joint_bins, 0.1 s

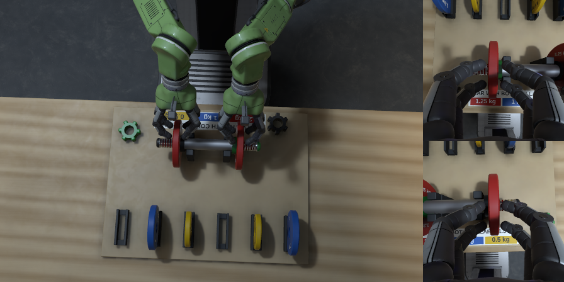R joints -25 -52 87 82 23 -110 148, 460 -78 133, 49 0 -87, 0 -100 1, 23, tips 18 -19 146, 18 19 146, -18 19 146, -18 -19 146. L joints -25 -42 77 89 28 -119 151, 469 77 144, 50 0 -86, 0 -100 0, 23, tips 18 19 146, 18 -19 146, -18 -19 146, -18 19 146. Torso joints 725. Base. Camera 768 19 1327, -23 -1 -97, -4 100 0

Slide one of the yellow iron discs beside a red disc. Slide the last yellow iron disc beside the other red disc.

128 128 128 128 128 128 128 59 128 128 128 128 127 128 128 128 128 128 128 128 128 128 128 128 128 128 128 60 128 128 128 128 128 128 128 128 128 128 128 128 128 128 128 128
